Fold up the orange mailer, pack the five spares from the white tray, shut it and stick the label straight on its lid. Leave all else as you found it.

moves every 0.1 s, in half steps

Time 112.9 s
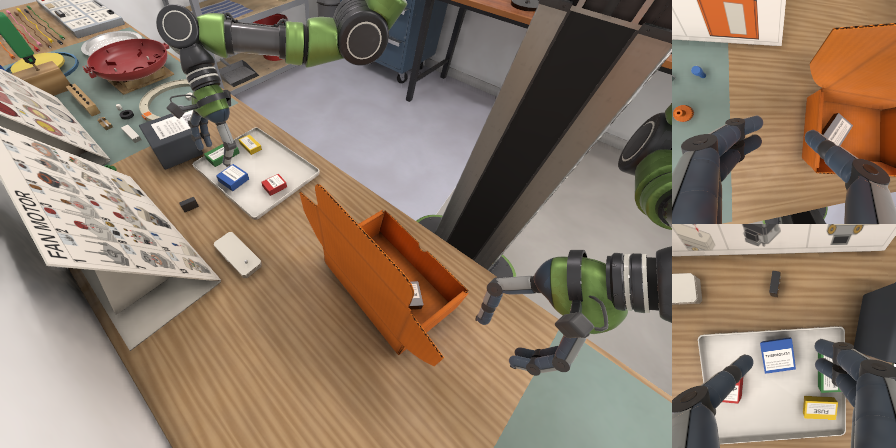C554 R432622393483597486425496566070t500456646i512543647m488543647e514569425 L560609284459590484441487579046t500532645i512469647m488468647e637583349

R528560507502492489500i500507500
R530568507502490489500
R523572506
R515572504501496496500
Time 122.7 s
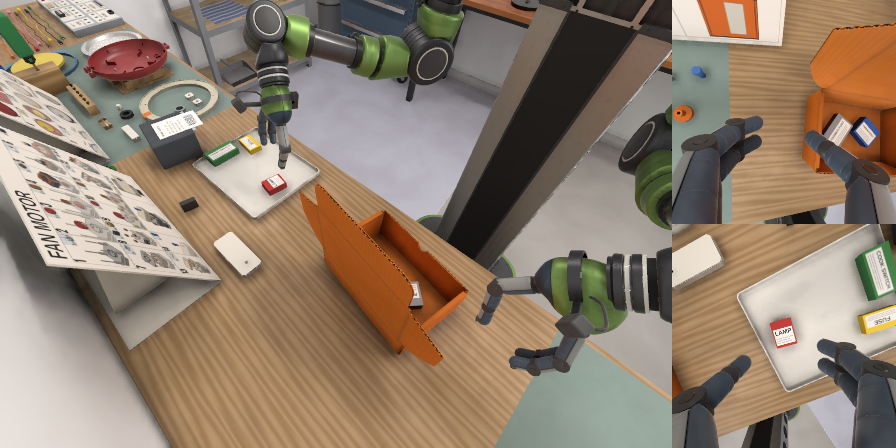C554 R465619392485599492454501589072t500455645i512544647m488545647e550582429 L560609284459590485441486579046t500532645i512469647m488468647e637583349

R363500586501476504500
R352500584499478508500
R346500585500480510500
R346502585500480512500
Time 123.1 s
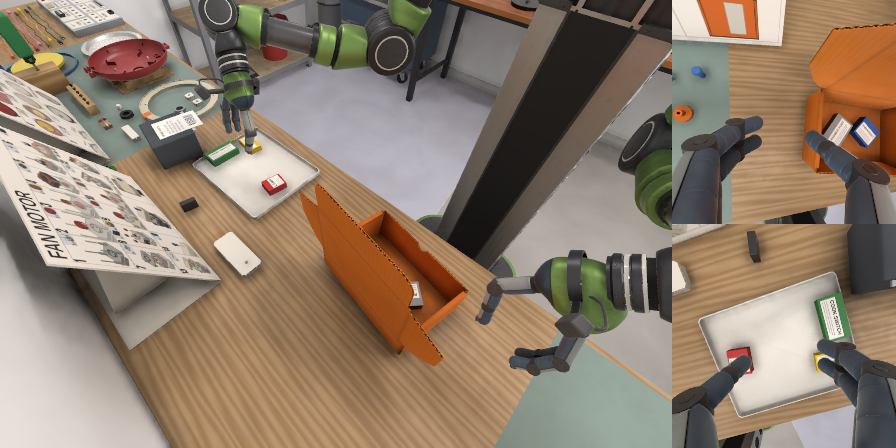C554 R442619405483598489444499583072t500455645i512544647m488545647e530577429 L560609284459590485441487579046t500532645i512469647m488468647e637583349

R353502588502478510500
R367502586503476508500
R406500565
R448498537503488504500
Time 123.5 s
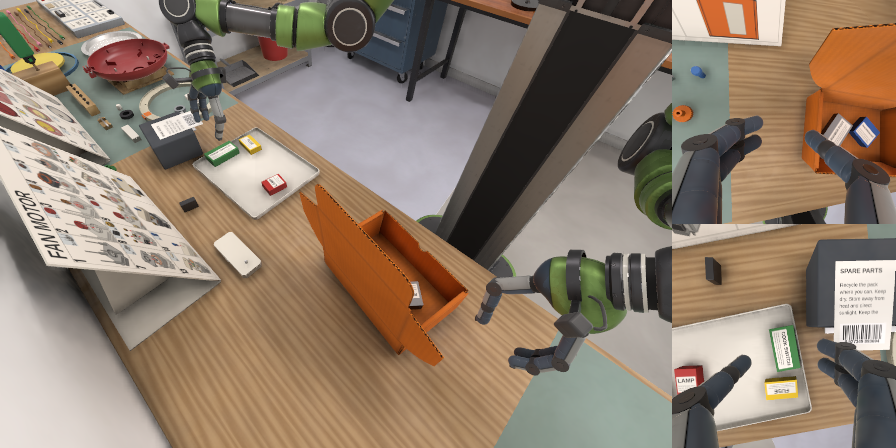C554 R422620417481597488435497576072t500455645i512544647m488545647e510566433 L559609284459590484441487579046t500532645i512469647m488468647e637583349

hold
R497496505502498502500
hold
hold
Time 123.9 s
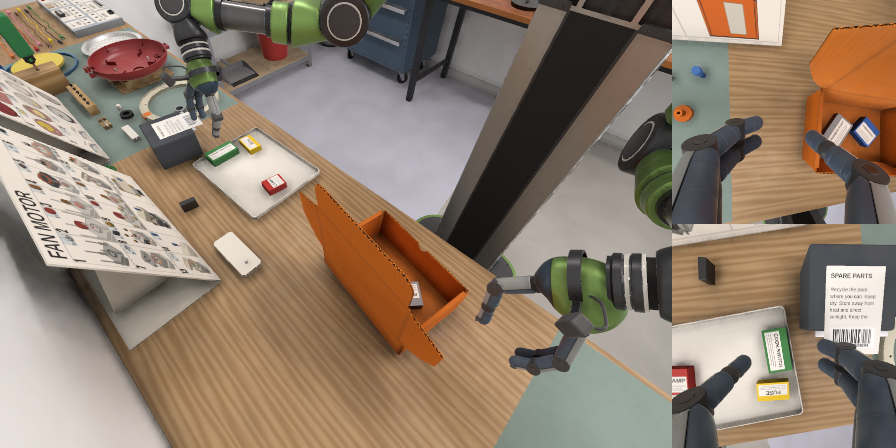C554 R421620418480597488434496575072t500455645i512544647m488545647e507564434 L560609284459590484441487579046t500532645i512469647m488468647e637583349

R507506505518500501500t500504500i500496500m500496500
R516518509535498500500t500505500i500495500m500495500
R534544510535494494500t500505500i500495500m500495500
R548570508526490485500t500504500i500496500m500495500
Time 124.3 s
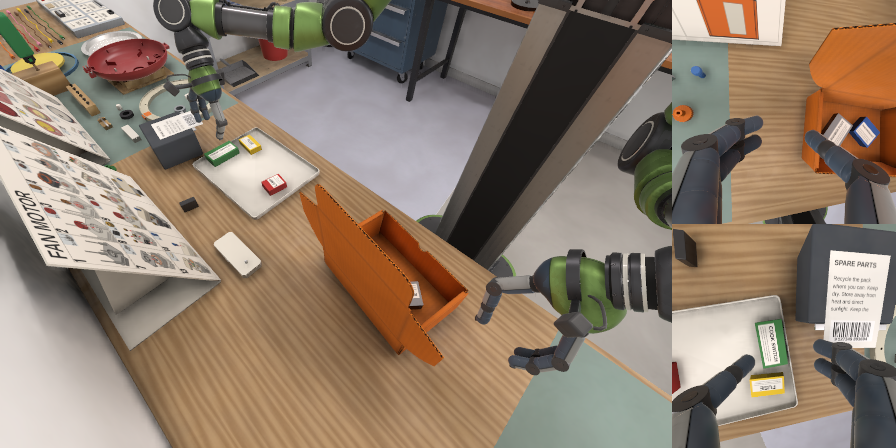C554 R423623419481598500433487573064t500459645i512540647m488541647e508565432 L559609284459590484441487579046t500532645i512469647m488468647e637583349

R541586505514490485500t500504500i500497500m500497500
R527590503506494489500t500502500
R513580504t500505500i500496500m500496500
R506566501t500499500i500499500m500499500
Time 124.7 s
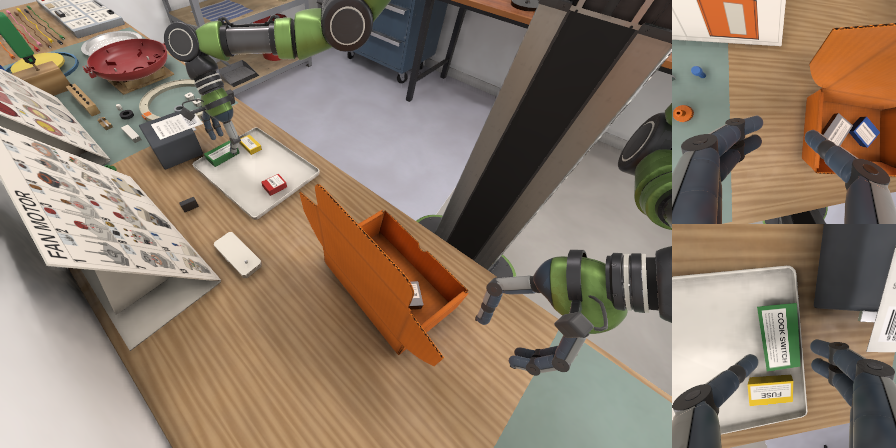C554 R428637420488599505429488570056t500464645i512536647m488537647e508565431 L559609284459590484441487579046t500532645i512469647m488468647e637583349

R504542501t500499500
R504522499i500501500
hold
hold
hold
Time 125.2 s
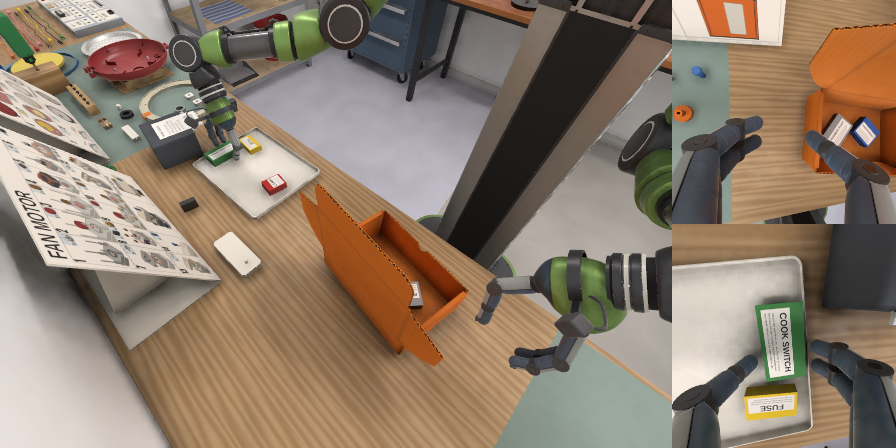C554 R428641420488599505429488570057t500462645i512536647m488537647e507564431 L560609284459590484441487579046t500532645i512469647m488468647e637583349

Rt500504500i500496500m500496500
Rt500505500i500495500m500495500
Ri500495500m500495500
Rt500505500i500495500m500495500
Rt500505500i500495500m500495500
